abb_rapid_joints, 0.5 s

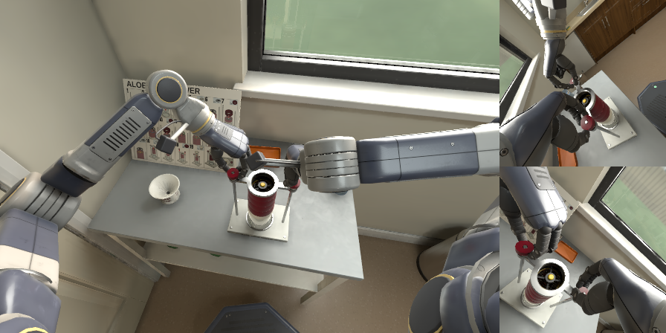R joints 44 98 -93 130 57 -87 99, 405 -132 244, 1 2 -100, 99 -16 0, 5, tips 26 41 121, 23 57 123, 7 64 125, -10 43 56, -22 42 51. L joints 25 70 -66 86 95 -86 -48, 448 6 244, 1 -1 -100, 24 97 -1, 16, tips 11 -32 123, 24 -68 126, 6 -59 123, -10 -43 56, -22 -42 51. Torso joints 609. Base. Head -5 52. Camera 114 -6 683, 61 -6 -79, -9 -100 0
T_ROB_R: MoveAbsJ [43.7,98.0,-92.7,130.2,56.9,-86.8,99.4], vmax, fine, tool0;
T_ROB_R: g_MoveTo 5.0;
T_ROB_R: Set_thumb [26.3,40.8,120.8];
T_ROB_R: Set_index [22.8,57.3,123.0];
T_ROB_R: Set_middle [6.6,64.3,125.0];
T_ROB_R: Set_ring [-10.1,42.7,56.0];
T_ROB_R: Set_little [-21.9,41.9,50.8];
T_ROB_L: MoveAbsJ [24.8,69.7,-65.6,85.7,94.6,-85.9,-48.0], vmax, fine, tool0;
T_ROB_L: g_MoveTo 15.9;
T_ROB_L: Set_thumb [11.2,-32.3,123.0];
T_ROB_L: Set_index [24.0,-67.7,126.0];
T_ROB_L: Set_middle [5.8,-58.8,123.4];
T_ROB_L: Set_ring [-10.4,-43.0,55.9];
T_ROB_L: Set_little [-21.9,-41.6,51.1];
Set_torso [608.8];
Set_base [0.0,0.0,0.0];
Set_head [-5.1,51.6];

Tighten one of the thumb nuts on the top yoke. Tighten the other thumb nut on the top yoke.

T_ROB_R: MoveAbsJ [59.3,97.8,-92.2,130.9,61.7,-63.1,63.4], vmax, fine, tool0;
T_ROB_R: g_MoveTo 43.0;
T_ROB_R: Set_thumb [12.9,14.1,124.2];
T_ROB_R: Set_index [24.0,74.7,125.3];
T_ROB_R: Set_middle [5.9,74.2,125.3];
T_ROB_R: Set_ring [-10.1,41.0,62.7];
T_ROB_R: Set_little [-20.9,39.1,59.0];
T_ROB_L: MoveAbsJ [31.5,68.6,-69.6,99.7,80.9,-76.5,-16.2], vmax, fine, tool0;
T_ROB_L: g_MoveTo 26.8;
T_ROB_L: Set_thumb [10.6,-25.8,123.1];
T_ROB_L: Set_index [23.7,-73.2,125.3];
T_ROB_L: Set_middle [6.5,-65.0,123.0];
T_ROB_L: Set_ring [-10.4,-41.8,55.9];
T_ROB_L: Set_little [-21.5,-41.6,51.1];
Set_base [-0.2,0.0,0.0];
